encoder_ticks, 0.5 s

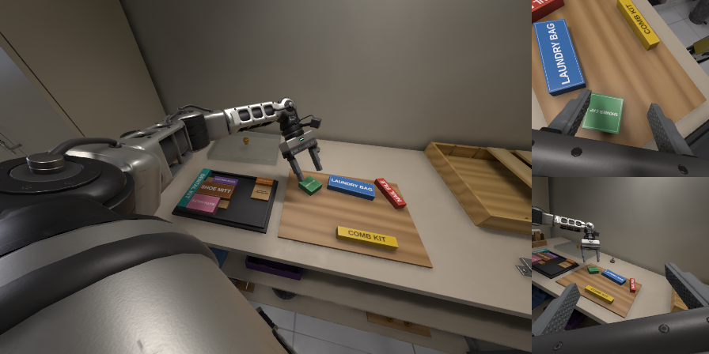R joints -4 27 62 137 -60 90 -51, 283 -287 330, 60 80 -7, 74 -52 43, 110. L joints 66 47 -69 65 -63 84 -88, 507 230 90, -12 -67 -73, -98 18 1, 73. Torso joints 376. Base. Head 42 44. Camera 101 55 473, 54 48 -69, 67 -74 0
2002,2358,2758,3601,1360,3072,1468,110,2798,2583,1269,2788,1330,3002,1041,73,376,0,0,2048,2525,2548

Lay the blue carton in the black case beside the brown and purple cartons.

2002,2358,2758,3601,1361,3072,1468,110,2804,2454,1257,2766,1259,2763,1304,73,376,0,0,2048,2524,2548
